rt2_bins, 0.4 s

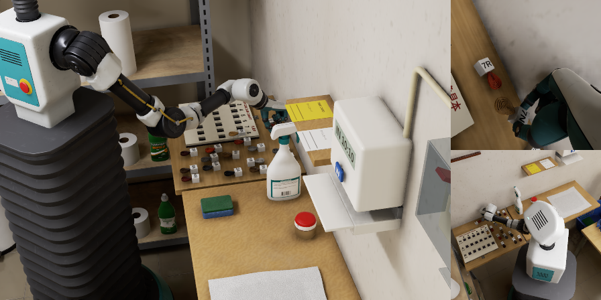R 554 -468 876, -1 -18 -98, 95 -31 5, 9, tips 15 28 124, 16 59 125, 7 43 71, -10 40 63, -21 39 57. Base. Camera -1058 -1338 2092, 67 46 -58, 53 -85 -5

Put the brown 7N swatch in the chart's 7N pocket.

0 124 178 132 128 128 220 255 128 128 128 128 127 128 128 128 125 128 128 125 128 128 126 128 128 128
